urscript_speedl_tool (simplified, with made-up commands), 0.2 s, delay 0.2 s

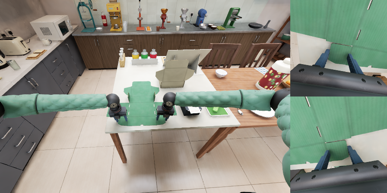R 122 727 490, -15 99 -1, 99 15 3, 56. L -169 728 480, 13 99 1, 99 -13 3, 57. Base. Head -2 45. Camera 745, 0 71 70, 100 0 0

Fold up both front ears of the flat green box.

right: speedl(in_tool([-0.004, -0.077, -0.086, 0.36, 0.00, -0.04]), a=5)
right: rq_move(181)
left: speedl(in_tool([-0.005, 0.075, -0.084, -0.35, 0.01, 0.04]), a=5)
left: rq_move(182)
set_base([0.000, 0.000, 0.00])
set_head([0.00, 0.00])
